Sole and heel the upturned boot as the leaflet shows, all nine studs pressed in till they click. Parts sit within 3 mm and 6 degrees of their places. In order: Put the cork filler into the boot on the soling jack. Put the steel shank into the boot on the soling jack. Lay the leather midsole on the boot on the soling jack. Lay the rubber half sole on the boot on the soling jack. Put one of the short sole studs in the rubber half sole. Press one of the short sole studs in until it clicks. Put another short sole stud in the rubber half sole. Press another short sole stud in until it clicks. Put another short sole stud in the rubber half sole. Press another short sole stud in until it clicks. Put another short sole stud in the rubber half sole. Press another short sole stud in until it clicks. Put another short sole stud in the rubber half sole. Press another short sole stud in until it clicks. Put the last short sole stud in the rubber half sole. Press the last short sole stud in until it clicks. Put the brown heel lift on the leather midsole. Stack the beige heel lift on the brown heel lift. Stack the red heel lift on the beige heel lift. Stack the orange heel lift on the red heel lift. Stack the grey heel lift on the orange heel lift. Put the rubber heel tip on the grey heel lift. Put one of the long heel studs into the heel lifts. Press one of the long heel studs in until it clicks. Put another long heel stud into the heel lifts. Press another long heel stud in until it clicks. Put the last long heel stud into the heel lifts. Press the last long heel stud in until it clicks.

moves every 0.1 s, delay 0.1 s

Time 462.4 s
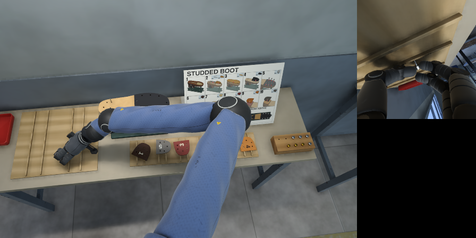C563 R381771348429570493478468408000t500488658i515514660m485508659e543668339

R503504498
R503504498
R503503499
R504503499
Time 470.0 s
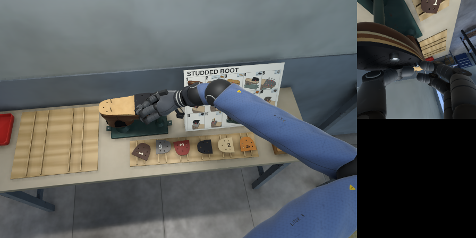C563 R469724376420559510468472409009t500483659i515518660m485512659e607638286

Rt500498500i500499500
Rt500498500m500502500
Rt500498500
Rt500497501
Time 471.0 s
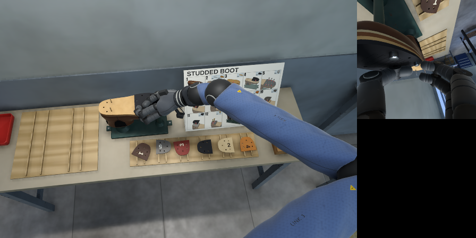C563 R469723376420559510468472409016t500480659i515518660m485517660e607638285

R499497499
hold
hold
R499493499501500499500
R498488499501500498500
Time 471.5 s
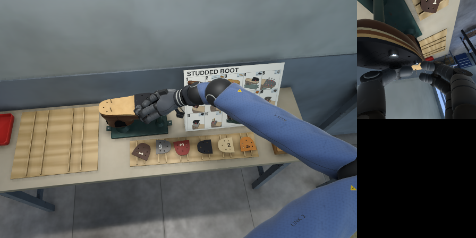C563 R469723376420559510468472409015t500480659i515518660m485517660e607638285

R497488499503497493500
R496491499506495489500
R496494500507494487500
R496496499506494487500
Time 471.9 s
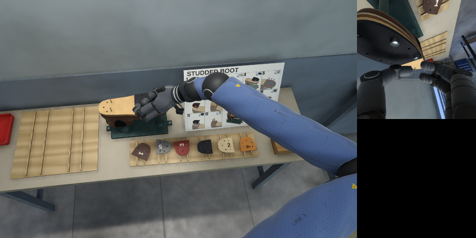C563 R469719376425565511469479407015t500481659i515518660m485517660e606635287

R496497500505494487500e487486518
R496498500505493487500e487484520
R496498500505492486500
R496498499504491485500
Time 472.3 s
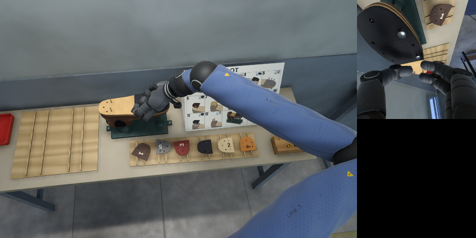C563 R468719377437577510475493403015t500481659i515518660m485517660e602630294

R495499499504491485500
R495498500504491485500
R495498500503491485500
R496499500502490485500
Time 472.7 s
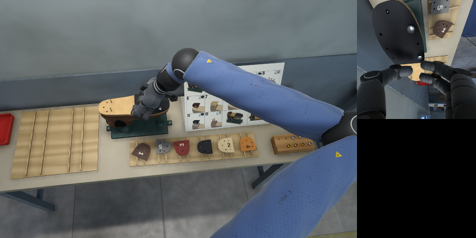C563 R467719377452587509488503401015t500481659i515518660m485517660e594623304

R496500500502490485500e472481528
R495500500501490485500e470478528
R495499500501490486500
R495499500500489486500
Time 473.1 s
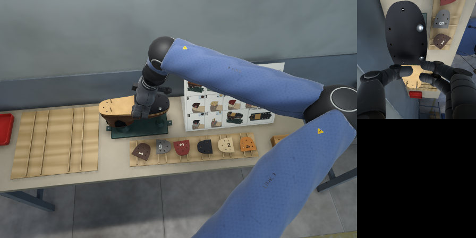C563 R466720378470595506503507400015t500481659i515518660m485517660e583615315

R496500500499489485500
R495500500499489486500
R495500500499490487500
R496500499499492489500e467480519
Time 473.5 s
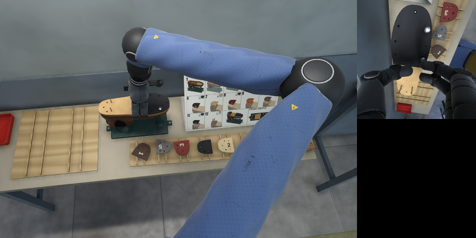C563 R466720378488599503520505402015t500481659i515518660m485517660e569608326

R497499499499494492500e474480513
R498498500499497495500e483483507
R500500499499499498500
R499498499
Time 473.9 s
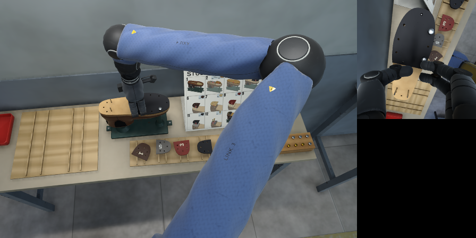C563 R465720378499600500529501404015t500481659i515518660m485517660e558600331

hold
hold
R500504498
R501508497
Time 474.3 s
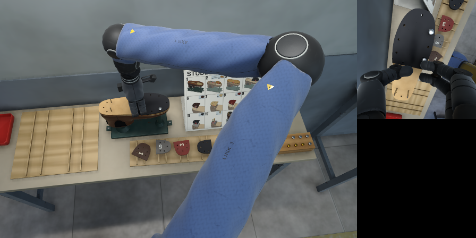C563 R465720378500600500530500405015t500481659i515518660m485517660e557599332

R501510497
R500509498
R499509499
R499509499
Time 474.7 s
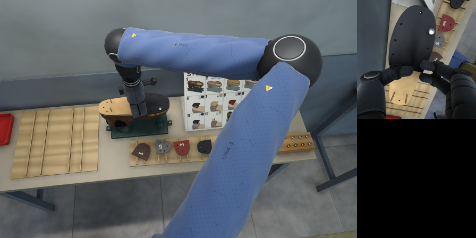C563 R466725378500600500530500405015t500481659i515518660m485517660e557602332

R499512500
R499513500
Ri500501505
R498510501
